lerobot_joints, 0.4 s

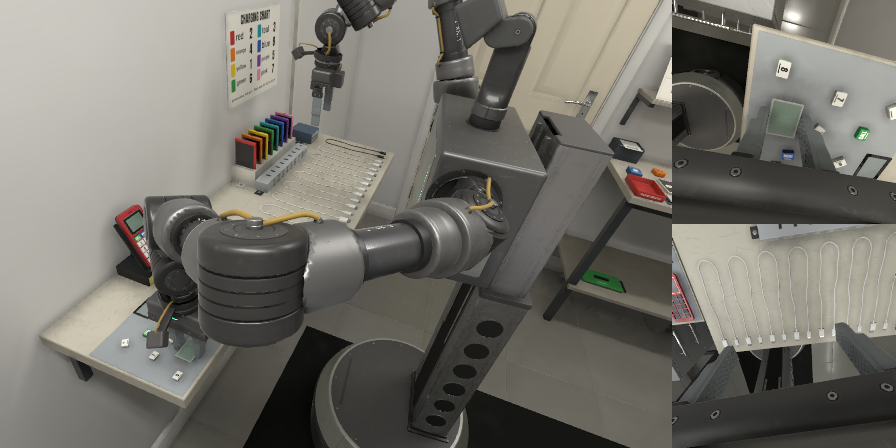R joints 162 12 -147 120 -30 47 -173, 421 -178 277, 0 0 -100, 0 -100 0, 110. L joints 112 53 -127 106 -68 7 44, 486 414 16, 0 0 -100, 99 -11 0, 33. Torso joints 673. Base. Camera 208 790 645, 10 -80 -59, -97 -22 14
{"right_j1.pos": 161.6, "right_j2.pos": 11.9, "right_j3.pos": -146.5, "right_j4.pos": 119.6, "right_j5.pos": -29.5, "right_j6.pos": 46.8, "right_j7.pos": -172.5, "right_grip.pos": 100, "left_j1.pos": 111.8, "left_j2.pos": 52.8, "left_j3.pos": -126.6, "left_j4.pos": 105.8, "left_j5.pos": -68.4, "left_j6.pos": 7.5, "left_j7.pos": 44.2, "left_grip.pos": 30, "t1.pos": 673.5, "forward.pos": 0.0, "left.pos": 0.0, "turn_left.pos": 0.0}

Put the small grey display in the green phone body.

{"right_j1.pos": 161.5, "right_j2.pos": 11.8, "right_j3.pos": -146.5, "right_j4.pos": 119.6, "right_j5.pos": -29.5, "right_j6.pos": 46.9, "right_j7.pos": -172.5, "right_grip.pos": 100, "left_j1.pos": 110.4, "left_j2.pos": 40.6, "left_j3.pos": -120.9, "left_j4.pos": 101.8, "left_j5.pos": -70.0, "left_j6.pos": 11.6, "left_j7.pos": 53.0, "left_grip.pos": 28, "t1.pos": 673.6, "forward.pos": 0.1, "left.pos": 0.0, "turn_left.pos": 0.0}
